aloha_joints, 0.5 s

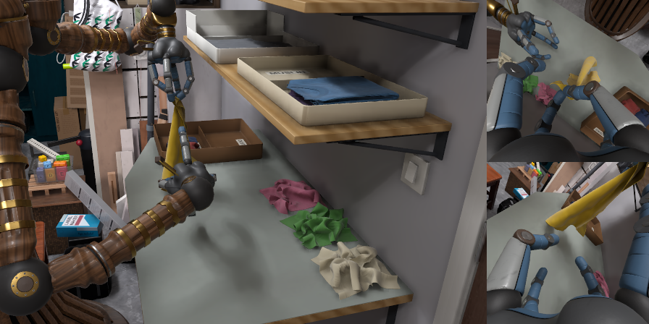R joints 87 40 -106 119 101 -64 22, 495 -44 946, 0 95 -31, 100 1 4, 54, tips 0 -37 179, 146 0 157, 0 37 179, -85 0 179. L joints 57 78 -68 138 98 -93 69, 477 127 1153, 6 -35 -93, -98 17 -13, 0, tips 0 0 171, 69 -2 183, 1 -18 176, -146 0 158. Torso joints 351. Camera 379 -1275 1552, 21 89 -41, 98 -22 3
[0.997, 1.354, -1.191, 2.410, 1.705, -1.619, 1.206, 0.00, 0.000, 0.000, 0.171, 0.069, -0.002, 0.183, 0.001, -0.018, 0.176, -0.146, 0.000, 0.158, 1.521, 0.692, -1.849, 2.078, 1.761, -1.111, 0.387, 0.28, 0.000, -0.037, 0.179, 0.146, 0.000, 0.157, 0.000, 0.037, 0.179, -0.085, 0.000, 0.179, 0.351]

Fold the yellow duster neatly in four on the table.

[0.994, 1.353, -1.186, 2.411, 1.705, -1.631, 0.957, 0.00, 0.000, -0.010, 0.164, 0.069, -0.002, 0.183, 0.000, -0.005, 0.169, -0.146, 0.000, 0.158, 1.551, 0.638, -1.875, 2.035, 1.828, -1.114, 0.339, 0.27, 0.000, -0.037, 0.179, 0.146, 0.000, 0.157, 0.000, 0.036, 0.179, -0.085, 0.000, 0.179, 0.350]
